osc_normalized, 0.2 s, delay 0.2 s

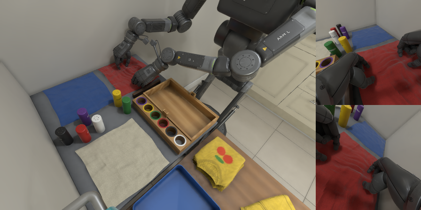R 450 -369 15, 2 0 -100, 100 0 2, 17, tips 15 26 124, 15 72 125, 6 44 73, -10 40 65, -21 39 59. L 453 -226 14, 2 -45 -89, -100 0 -2, 17, tips 17 -25 124, 15 -72 126, 6 -43 74, -10 -40 66, -21 -39 59. Base. Camera 817 289 608, -45 -43 -78, -76 65 8

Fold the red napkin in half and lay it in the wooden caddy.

[0.000, 0.000, 0.000, 0.000, 0.000, 0.000, 0.52, 0.005, 0.030, -0.001, 0.005, -0.023, -0.008, 0.000, 0.000, 0.000, 0.000, 0.000, 0.000, 0.000, 0.000, 0.000, 0.000, 0.000, 0.000, 0.000, 0.000, 0.000, 0.53, -0.001, -0.036, 0.001, 0.000, 0.022, -0.001, 0.000, 0.000, 0.000, 0.000, 0.000, 0.000, 0.000, 0.000, 0.000, 0.000, 0.000, 0.000]
